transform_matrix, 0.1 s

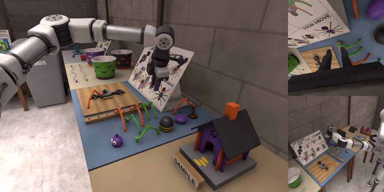R 811 11 131, 17 31 -93, -39 -85 -36, 26. Base. Camera 315 -437 414, 62 64 -45, 72 -69 1
matrix: 0.906 -0.385 0.175 0.811 -0.422 -0.852 0.311 0.011 0.029 -0.355 -0.934 0.131; gripper: 0.026
base: 0.000 0.000 0.000

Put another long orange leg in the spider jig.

matrix: 0.804 -0.551 0.222 0.843 -0.592 -0.711 0.380 -0.049 -0.051 -0.437 -0.898 0.132
